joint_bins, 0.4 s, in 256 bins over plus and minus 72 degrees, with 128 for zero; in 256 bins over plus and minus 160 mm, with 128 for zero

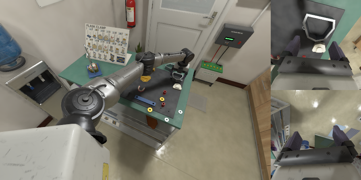R joints 99 62 -89 109 97 -98 47, 479 -335 299, 0 0 -100, 0 -100 0, 94. L joints 67 54 -69 40 79 -81 41, 570 637 77, 0 0 -100, 84 -54 0, 87. Torso joints 415. Base. Head 83 53. Camera 169 74 676, 7 60 -80, 99 -12 0

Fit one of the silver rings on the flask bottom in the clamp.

128 128 128 128 128 128 128 255 125 123 129 118 128 133 123 237 128 128 128 128 128 128
